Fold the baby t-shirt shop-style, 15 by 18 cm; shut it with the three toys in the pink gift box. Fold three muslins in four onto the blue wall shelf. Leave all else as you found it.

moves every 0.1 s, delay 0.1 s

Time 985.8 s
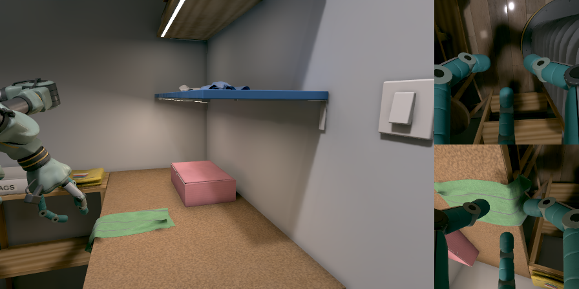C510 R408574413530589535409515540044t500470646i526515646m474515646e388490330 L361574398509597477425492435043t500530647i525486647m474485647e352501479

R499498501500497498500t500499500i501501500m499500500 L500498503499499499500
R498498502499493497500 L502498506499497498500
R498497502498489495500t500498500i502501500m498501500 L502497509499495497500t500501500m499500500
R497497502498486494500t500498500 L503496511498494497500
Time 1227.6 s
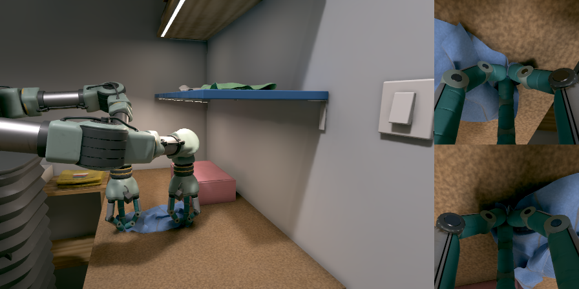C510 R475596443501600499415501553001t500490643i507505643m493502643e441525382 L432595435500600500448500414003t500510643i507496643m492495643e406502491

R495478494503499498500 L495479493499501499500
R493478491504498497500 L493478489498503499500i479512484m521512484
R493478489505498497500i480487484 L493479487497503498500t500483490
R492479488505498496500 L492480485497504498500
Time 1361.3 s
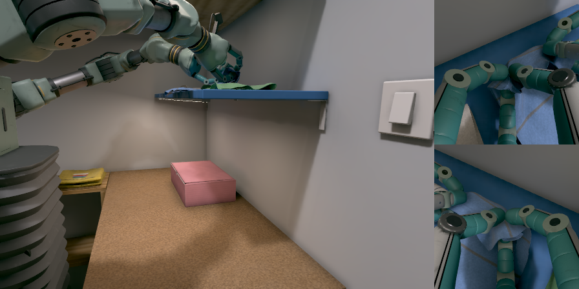C510 R512484450557536574557547433002t500490644i507503643m492503643e447473343 L505484469589536473493453412002t500511644i507498642m492497643e392475521

R520501506501502498500 L520501508500498498500
R519500505 L518500507
R516500504 L515500506
R511498502501501499500 L510499505500499499500
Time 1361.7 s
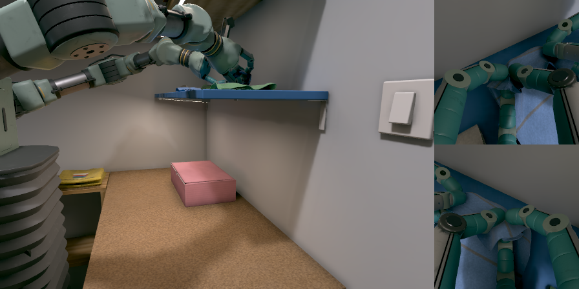C510 R520485452559535573557547432002t500490644i507503643m492503643e449475349 L513485471590535474493453412002t500511644i507498642m492497643e397478517

R506499501 L506498504
R502498499
hold
hold
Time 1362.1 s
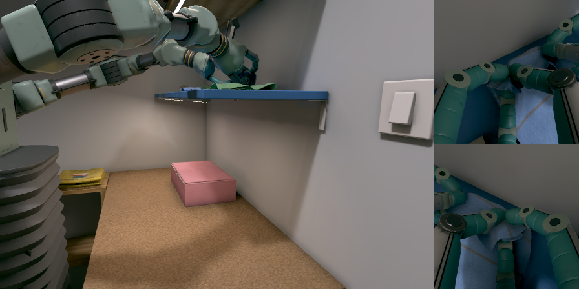C510 R523485453559534573557547432002t500490644i507503643m492503643e449477352 L516485472590534475493453412002t500511644i507498642m492497643e399479516

hold
R501499499 L501499502
R503499500500501500500 L503499503
R505498500 L505498503500499500500
R503498500 L503498503
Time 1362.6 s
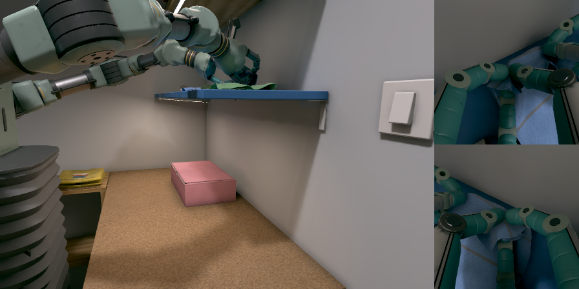C510 R524485454560534573556547432002t500490644i507503643m492503643e450477352 L517485473591534475493453412002t500511644i507498642m492497643e399479515

R495496497 L495496500
R486494494499500501500 L486493497501500501500
R481492492498500501500 L481491495501500502500
R480491492497499502500 L479491495501501503500
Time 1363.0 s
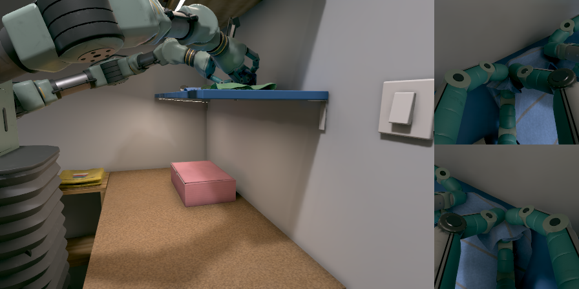C510 R522484453559535572556547432002t500490644i507503643m492503643e449476352 L515484472590535475494453412002t500511644i507498642m492497643e399478515

R481493493497499502500e495489494 L480493496501501503500
R482494493497499502500 L481495496501501504500
R482496493496499503500 L481496496501501504500
R481496492496498503500 L481495495502501505500
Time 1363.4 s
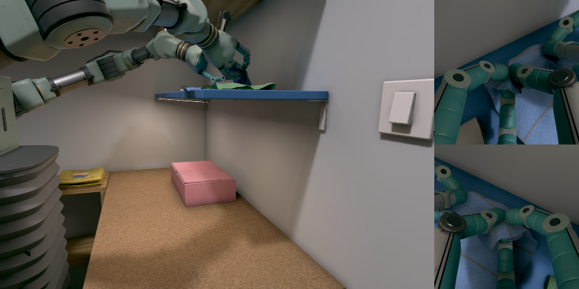C510 R515482451558539572556546431002t500490644i507503643m492503643e447471348 L508482470588539474494454411002t500511644i507498643m492497643e396475517

R481495492496498503500 L480495496502502505500
R481495492496498503500 L480495495502502505500
R481496493495498504500 L480497496501502505500e493490501
R481498493495498504500 L481497496502502506500e494490499
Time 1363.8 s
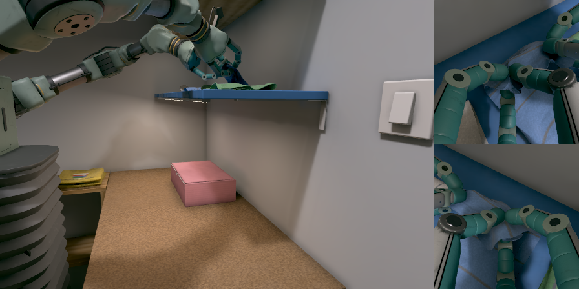C510 R509481449554545571555545430002t500490644i507503643m492503643e445468345 L502481467585545473495456411002t500511644i507498643m492497643e392471518

R481499493495498503500 L481499496502501506500
R482501493495498503500 L481501495502501506500
R483502493496499503500 L483503496502501505500
R485503494496499503500 L485503497502501504500
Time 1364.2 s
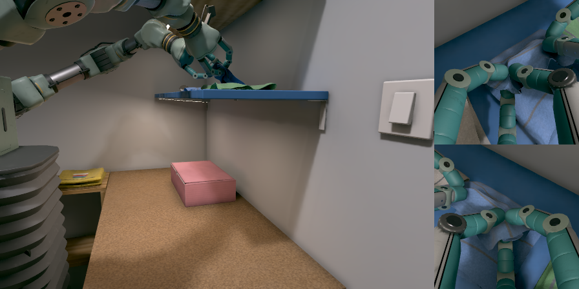C510 R502482447550552569555543428002t500490644i507503643m492503643e443465343 L495482465581552472496457410002t500511644i507498643m492497643e390467519

R489503495497500502500 L489503498501500503500
R493502496 L492501499
R496500497499500501500 L495500500
R498499498 L497499501501500501500
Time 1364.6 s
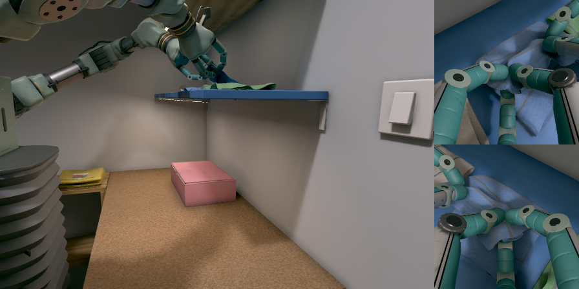C510 R499483446548555568555542427002t500489644i507503643m492503643e442464342 L492483464579555472497458409002t500511644i507498643m492497643e388466519

hold
hold
hold
R498499498 L497498500
R497499497 L495499500
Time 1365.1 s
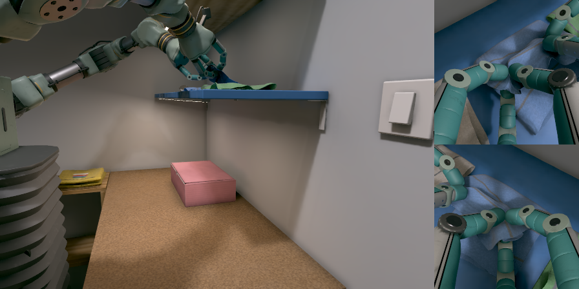C510 R499483446548556568555542427002t500489644i507503643m492503643e442464342 L492483464578556472497459409002t500511644i507498643m492497643e388466519

R495499496499500500500 L493500498
R494500495 L491500497500500501500
R494501494498500500500 L490501495
R494502493498500501500 L489501495501499502500
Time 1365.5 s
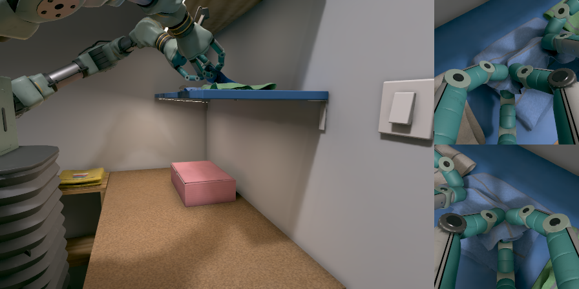C510 R497484445547557568555541427002t500490644i507503643m492503643e442464341 L489484463578557472498459409002t500511644i507498643m492497643e387465520

R493503493498500501500 L489502495501499502500
R493503493 L488502494501500502500
R493504493498501501500 L489504495
R494504493 L489505495501500502500
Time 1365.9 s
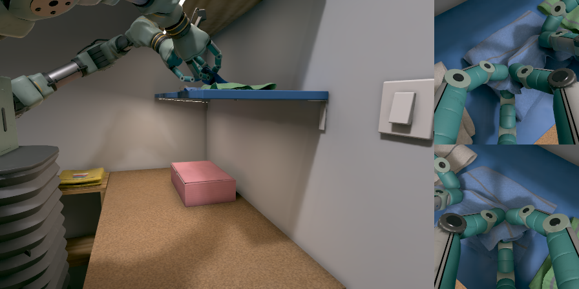C510 R495485443547558567554541426002t500490644i507503643m492503643e441463339 L486485461576558473499459409002t500511644i507498643m492497643e386464519

R495505494498500501500 L491505496
R496506495 L492506497501500502500
R498507496499500501500 L494507498
R499508497499501501500 L495508499
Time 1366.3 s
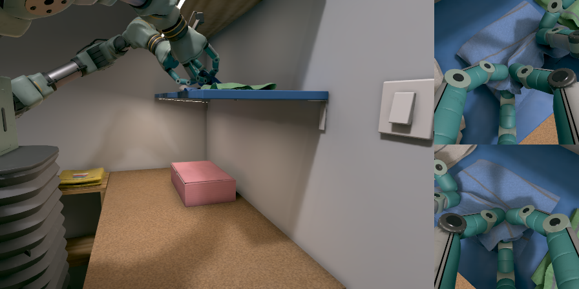C510 R493488441546560565554540426002t500489644i507503643m492503643e441464338 L484488459575560473499460408002t500511644i507498643m492497643e386464520

R499507497 L497507500500499501500
R499505497499500500500 L497505501
L497502501501500501500
hold
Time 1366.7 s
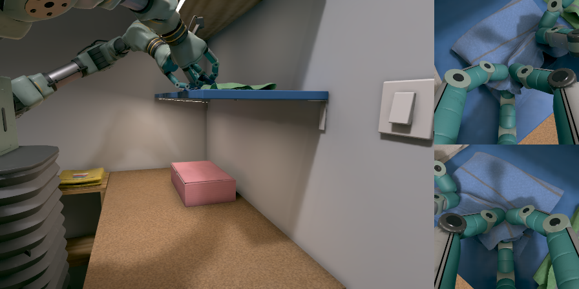C510 R493491441545561565553540425002t500489644i507503643m492503643e441465337 L483491458575561474500460408002t500511644i507498643m492497643e386465520

L498499501
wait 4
R499498499 L497498501
R499497499 L497497500
R499495499t500516490i481491486m521490485 L497495500t500483490i480510486
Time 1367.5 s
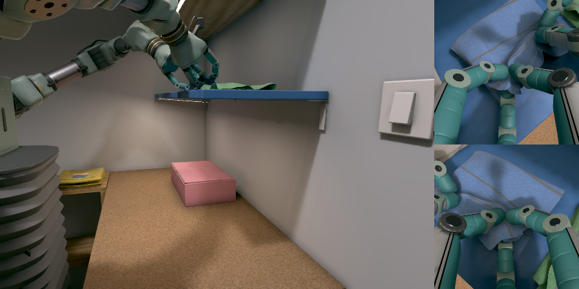C510 R493491441545561565553540425002t500489644i507503643m492503643e441465337 L483491458574561474500461408002t500511644i507498643m492497643e386465520

R498494498t500513493i484492490m518492489 L497495500t500484491i482509487m519509487
R498494499t500512493i486493491m516493490 L497494500t500487493i485507490m516508490
R498494499t500508496i490496495m511495494 L497495500t500490495i489504494m511505494
R498494499t500499500i501502500m501502500 L497494500t500492496i491503495m509504495
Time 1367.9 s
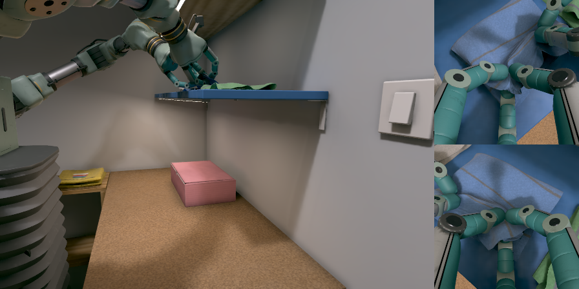C510 R493490441545561565553540425002t500489645i507502643m492503643e441464337 L483490458574561474500461408002t500511644i507498643m492497643e386464519

R497495498t500493502i508506503m493506503 L497495500t500495498i495501498m506501498
R497495498t500492502i509507503m492507503 L497494500t500503500i503496501m498497501
R497495498t500490502i510507503m489508503 L497495501t500509502i510493503m491493503
R498496498t500495500i506504501m494504501 L497495502t500508502i509493503m491494503
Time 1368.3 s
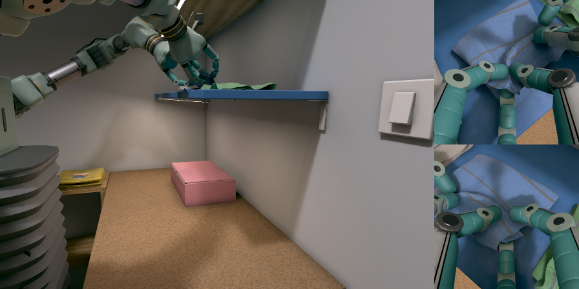C510 R493488440546561565553540425014t500484646i513507645m487507645e440463337 L482488458574562474500461408003t500511645i508497644m492496644e386463519

R498496496t500496500i505503501m495503501 L497496503t500509501i510494502m490494502
R498497495t500497500i503502500m497501500 L496497503t500504500i505497501m495497501
R496497492t500497500i503502500 L494497504t500504500i504498500m496497500
R494498490t500497500i503502500m497501500 L492498505t500503500i503498500m497498500
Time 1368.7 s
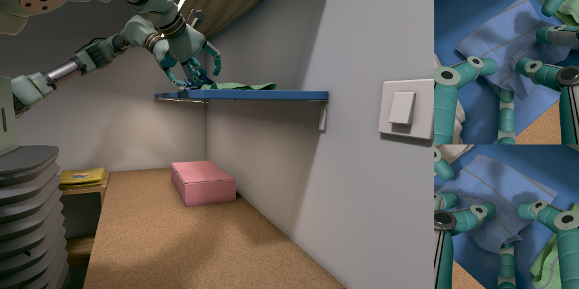C510 R492487439546561565553540425030t500477647i520511647m480512647e440463336 L482487459574561474500461408027t500522646i518489646m482489646e385463520

R493498489 L490497505
R492497490t500497500i503501500m497502500 L489497503t500503500i503498500m497499500
R491497492499501500500i502501500 L489496501500499500500m498499500
R490496493499501501500t500497500i502501500m498502500 L489496500500499501500t500503500i502499500m497499500
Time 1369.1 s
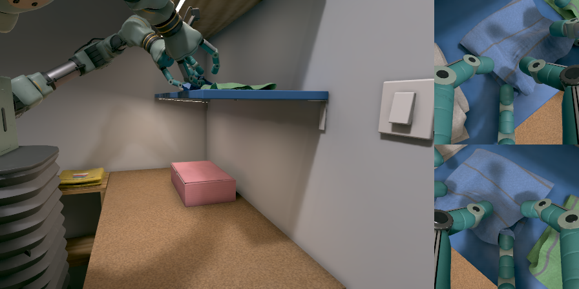C510 R491487435546561565553540425036t500474647i523513647m477513647e439463332 L479487461574561474500461408034t500525646i521488646m479488646e382463522

R489495495498502501500 L488495498500498502500m498499500
R490494495498502501500i501501500 L488494498500498502500i502499500
R489494496498502501500 L488493497501498502500
R489494497498502501500 L489493497501498502500t500501500m499499500
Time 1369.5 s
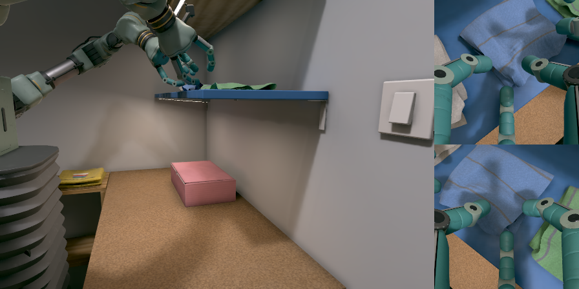C510 R487485433547563562551538423041t500471647i525514647m475515647e436460331 L474485461574563476503461408039t500528646i524486646m476486646e379460522

R489494498498502502500 L490493496501498502500
R490493499498502502500 L490493496501498502500
R490492500 L491492496501498502500
R490492500498502501500i501500500m499500500 L491492495501498502500
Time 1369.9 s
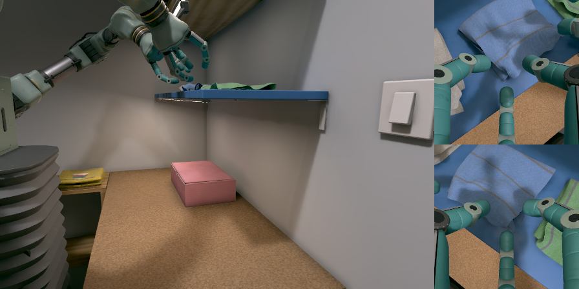C510 R483483432547566559548538421042t500471647i525514647m475515647e435457331 L471483460573565479507462408041t500528646i525486646m475486647e378457520

R490491501498502501500e494489507 L492492495500498503500
R490491502498502502500 L492491494500498503500
R491491503 L493491494
R492492503498501501500 L494492494501499502500
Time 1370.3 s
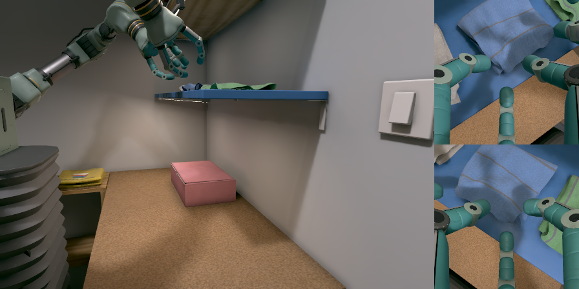C510 R480481433547568557546537419042t500471647i526514647m475515647e432454333 L468480458571568481510463408041t500529646i525486646m475486647e378454519

R494494502 L496494496
R496495501499501501500 L497495497
hold
R498498500 L498498499
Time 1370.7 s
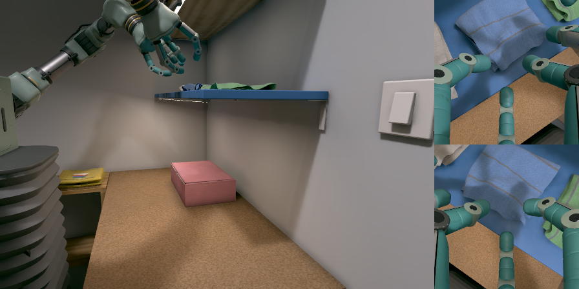C510 R478479433547569555544536418043t500471647i526514647m474515647e431452334 L467478457570569482512464407041t500529646i525486646m475486647e377452516

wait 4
L498499500
hold
hold
hold
R500499500i499500500 L501499501
R503499501500500499500t500501500m502499500 L503499501m501500500
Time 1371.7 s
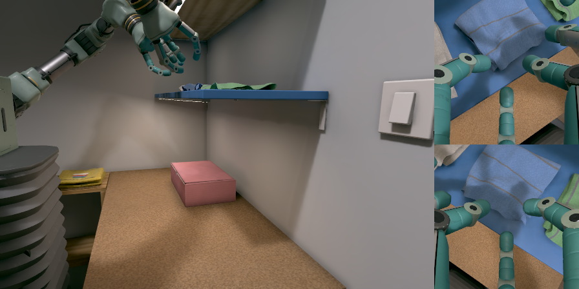C510 R478479433546569555544536418043t500471647i526514647m474515647e431451335 L467478456570569482512464407041t500529646i525486646m475486647e377452517

R507500502501500499500i498499500 L508500502500500499500t500497499i495503498m505503498
R510500503501499499500t500503500i497499500m503498500 L512501502t500497500i498501500m502501500
R512501503502499499500t500504499i495497498m505497498 L515501503500501498500t500495499i494503498m506504498
R512502504502499498500t500503500i497498500m503499500 L515502503499501498500t500499501i500500501m501501501
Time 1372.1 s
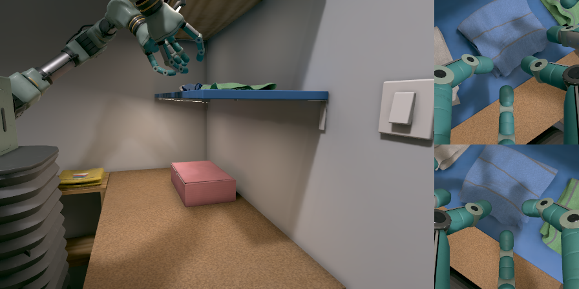C510 R481479434547569556545536418038t500473647i523514647m477513647e432453335 L471479457570569482511464407035t500526646i522487646m478487646e379453516

R512503504t500504499i495497498m506497498 L515503503499501497500t500497499i496502499m504503499e508506499
R511503505502500498500t500502501i499499501m501499501 L514503502499500497500t500492497i490506496m510506496e509506498
R511503505502500498500t500503499i497498499m504498499 L513504502499500497500t500499500i500501500m501500500e509507499
R511504505502500498500t500507497i491495496m509495496 L513505502499500497500t500496499i495503498m506503498
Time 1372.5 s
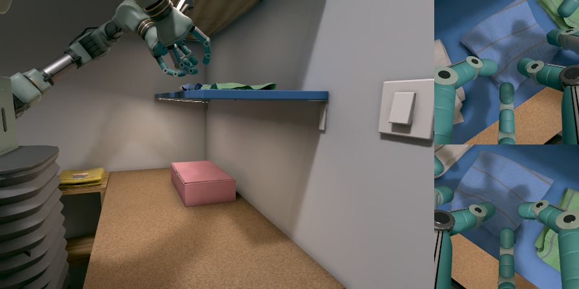C510 R487481436548566558546537419029t500477647i520511646m481511646e435455337 L477480458572566480509462408021t500520644i515491644m485491644e382455516

R511506505503499498500t500502499i498499499m502499499 L513507502499500497500t500502502i503498503m496498503
R511508505503500498500t500505499i495497498m506497498 L513508501500500497500t500499500i498501500m502501500
R509510504503500498500t500497502i503502502m497501502 L510511500500500497500t500492497i490506496m510506495
R506512504502500498500t500504499i495497499m505497498 L507512499500500497500t500500501i500500501m500500501
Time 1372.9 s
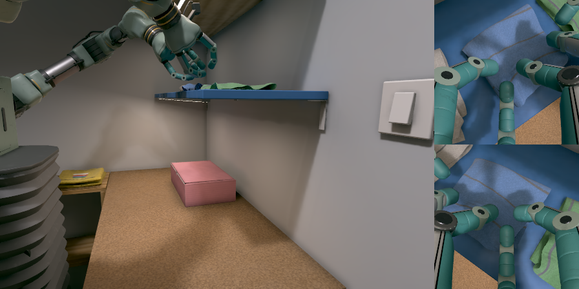C510 R491483438549563560547539421018t500482645i514508644m487508644e437458338 L482483459575563480508461408021t500520645i516491645m485491645e385458516

R502513502t500498502i503502503m496502503 L502513499499500498500t500495499i494503498m506504498
R499512501t500503499i498499499m503498499 L500512499t500504503i506496504m493496504
R498509500t500498501i504502502m495503502 L499509500
R498507500 L498506500
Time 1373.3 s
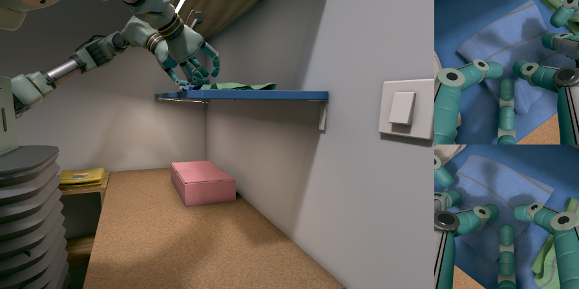C510 R493488439550561561548539421017t500482645i514508645m487508645e439461337 L484489459576561479507460408015t500518646i513492645m488493645e386461517

hold
Rt500499501m498501501
L499499500i501500500
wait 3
R499497500 L499497500
R499494499 L499494500
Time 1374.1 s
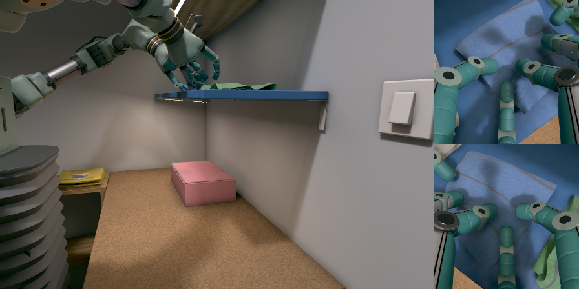C510 R493490439550561561548539421024t500480647i517510646m483510646e440462337 L484490459576561479507460408023t500520647i517490647m484491646e387462517

R499490499 L498490500
R498487499t500499500i501501500 L497487500t500501500i501499500m499499500
R497483499 L496483500
R495481498499500500500t500498500i502501500m498501500 L495481500501500501500t500502500i502499500m498499500
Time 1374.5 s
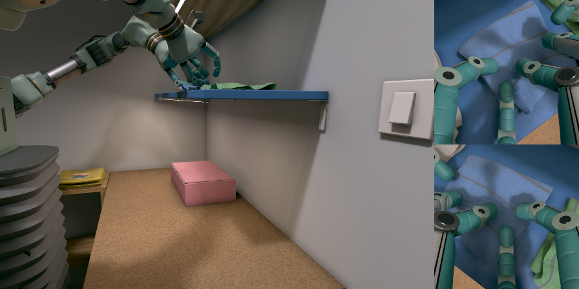C510 R493487439550561561548540421024t500480647i517510646m483510647e439461337 L484487459576561479507460408024t500520647i517490647m483490646e386461517

R493482496499500501500 L492482500m498499500
R490486495498500501500t500497500i502501500m497502500 L490486499501500502500t500503500i502499500m497498500
R488489493498500501500 L486489499500500502500
R486492492498501501500t500497500i503502500m497502500 L484491498500500502500t500503500i503498500m497498500
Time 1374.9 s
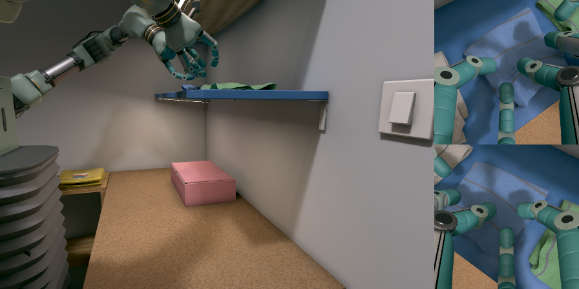C510 R491481438549563560547539421028t500478647i519511646m481511647e437458337 L482481459575563480507461408028t500522647i519489647m481489646e384458516

R484493491498501502500 L481493498501499502500
R482494490498501502500t500496500i504502500m497502500 L479494498501499502500t500503500i503498500m497498500
R481494490498501502500 L479494498501499503500t500503500
R482495489498501502500t500496500i503502500m497502500 L479495498500499503500t500503500i503498500m497498500
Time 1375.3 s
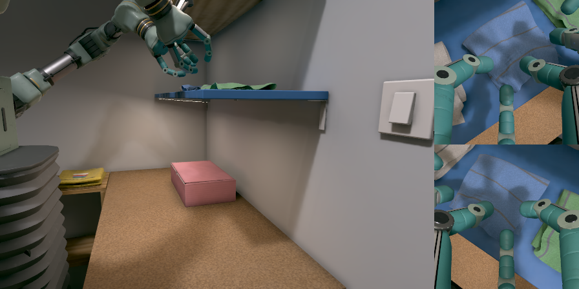C510 R486479434549565558546538419035t500475647i522513646m478513647e434455335 L475479458574565481509462408035t500525647i522487647m478487646e381455516

R483495490497501502500t500497500i503502500m497502500 L480495499501498504500t500503500i503498500m497498500
R484495489497502503500t500497500i503502500m496502500 L481496500501498504500t500503500i503498500m497498500
R486496490497502503500t500497500i503502500 L483495500501498504500t500504500i504498500m496498500
R488496491497502503500t500497500i503502500m497502500 L484496501501498504500
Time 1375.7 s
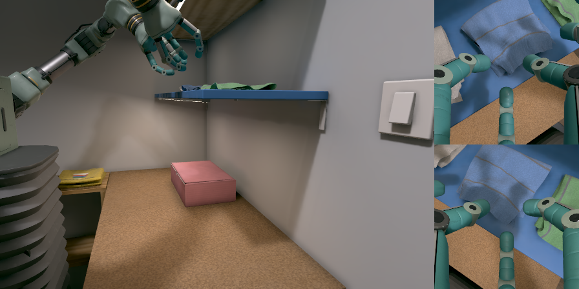C510 R479477430548569555543536417043t500470647i526515646m474515647e431452332 L468477458571568483513464408043t500529647i525485647m475485647e377452516

R491498493m498501500e494493500 L488497501501498503500t500503500
R493498496498501501500e495495501 L492498501
R496498498
L498499500500500501500
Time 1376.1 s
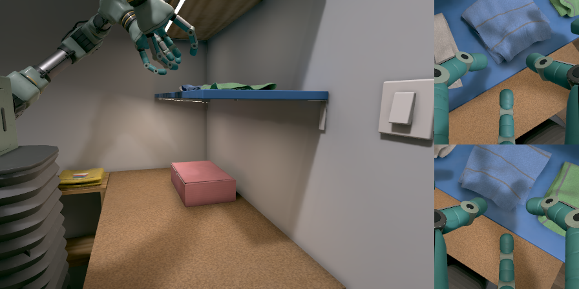C510 R476477427547572552540535415050t500467647i529517646m472516647e428450331 L463477458568571485516465408049t500533647i528484647m472484647e375450516

hold
hold
hold
R497499498501501499500t500499500i501500500m499500500 L496498501500499499500i501499500m499500500
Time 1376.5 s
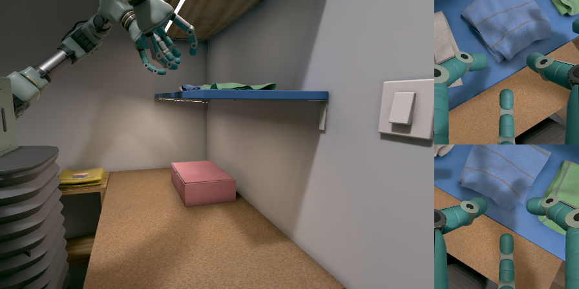C510 R476477427547572552540535415050t500467647i529517646m472516647e428450331 L463477459568572485517465408050t500533647i528484647m472484647e375450516

R496498495501502498500t500496500i503502500m497502500 L494498503500498498500t500503500i503498500m497498500
R495498491502504497500 L491497507500496496500
R493497487503505496500t500497500i503502500m497502500 L488497510500495494500t500503500i503498500m497498500
R492497485504506495500t500497500i503502500m497502500 L485497512500494493500t500504500i504498500m496498500
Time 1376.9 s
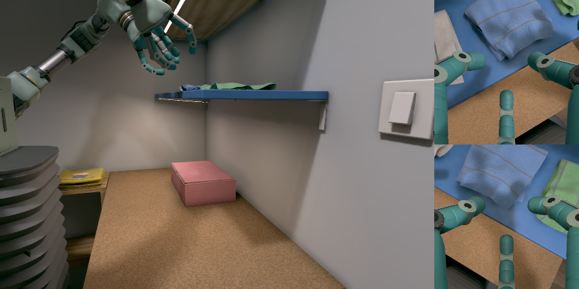C510 R475476425551569551538535415056t500464647i531518647m469518647e426450327 L462476460571570488519465408055t500536647i531482647m469482647e371449518

R492496484504507494500t500497500i503502500m497502500 L484497513500493493500
R492497484504507494500t500495500i504502500m496502500 L484497514500493493500t500505500i504498500m496498500
R492497484505507494500 L484497514500493492500t500503500
R492497484505507494500t500495500i504502500m495502500 L484497514500494492500t500505500i505497500m495497500
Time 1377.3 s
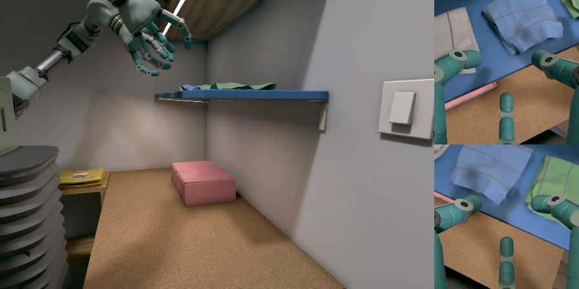C510 R473475420559563550534537413063t500460647i534520647m466520647e423450322 L457476465577563493523463410063t500540647i534480647m466480647e366449522

R492497483505506494500m497502500 L484497514499494492500t500503500i503498500m497498500e482500510
R492497483505506494500t500495500i505503500m495503500 L484497514499494492500t500505500i505497500m495497500
R492497483505506494500t500497500m497502500 L484497513499494492500m497498500
R492497484505506494500t500495500i505503500m495503500 L485498512499494493500t500505500i505497500m495497500
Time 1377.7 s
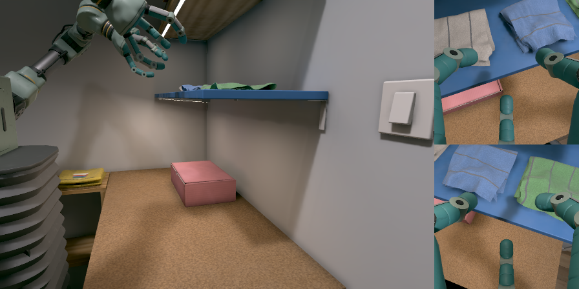C510 R470474413568555549530540414072t500455647i538522647m462522647e420450315 L451475471584555499526459412072t500544647i538478647m462478647e359450526

R493498486505505495500 L486497512499494493500i503498500m497498500
R494498489504504496500t500496500i503502500m497502500 L489497509500496494500t500503500i503498500m497498500
R496498493503503497500t500498500m498501500 L492498506500498496500m498499500
L496499503
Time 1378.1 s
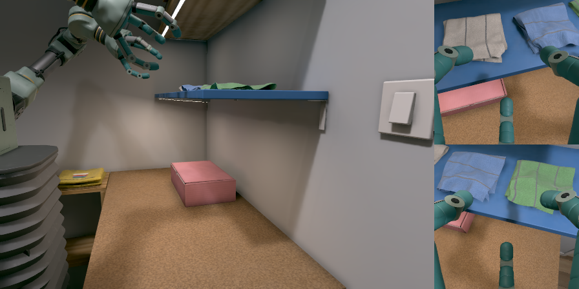C510 R468474408575547547527544414082t500451647i543525647m457525647e417452310 L447474475588546505528456415082t500549647i542475647m458475647e353451529

R499499499
R499499499
hold
hold
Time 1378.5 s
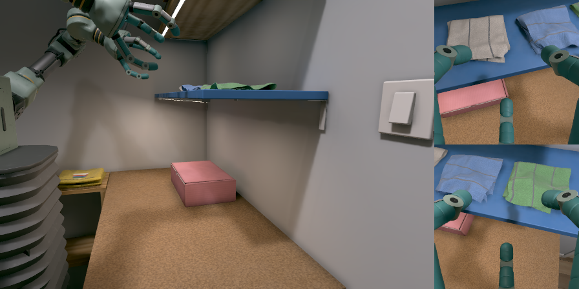C510 R468474407576545547526545415084t500450647i543525647m457525647e417452310 L446474476589545505528456415084t500550647i543475647m457475647e352451530

hold
hold
B493500500
B482500500
B469500500
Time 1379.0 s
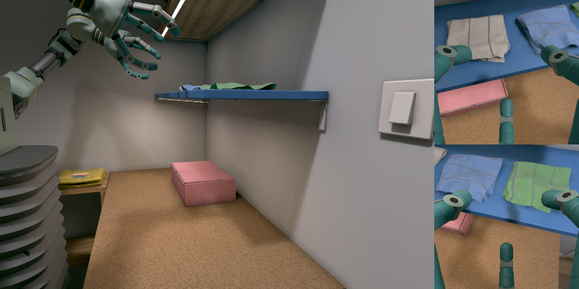C510 R468474407576545547526545414084t500450647i543525647m457525647e416452309 L446474476589546505528456415084t500550647i543475647m457475647e351451530

B457500500
B447500499
B441500499
B437500500
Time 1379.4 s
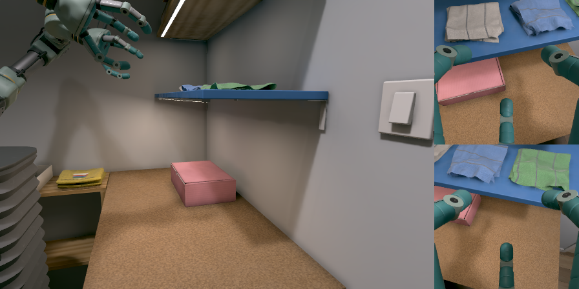C510 R451473401576545547526545415084t500450647i543525647m457525647e399452303 L429474470589545505528456415084t500550647i543475647m457475647e334451524

B437500500
B439500500
B443500499
B450500500
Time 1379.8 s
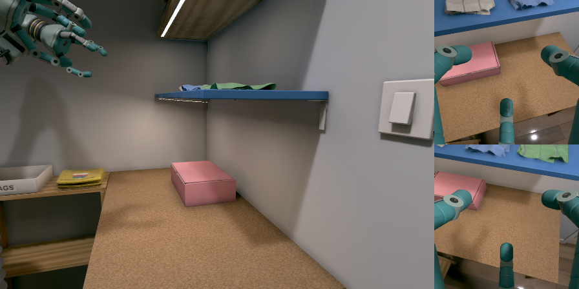C510 R424473393576545547526545414084t500450647i543525647m457525647e374452296 L403474462589545505528456415084t500550647i543475647m457475647e310451516

B460500500
B471500500
B483500500
hold
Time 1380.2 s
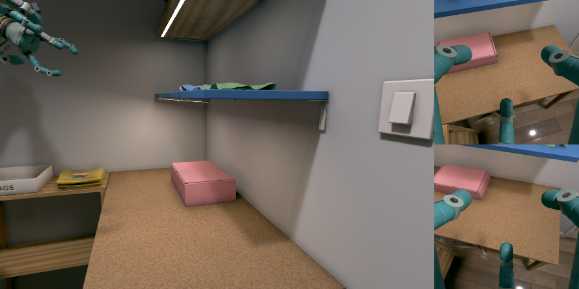C510 R406473387576545547526545414084t500450647i543525647m457525647e357452290 L384473456589545505527456415084t500550647i543475647m457475647e293452511

hold
L502500501
hold
hold
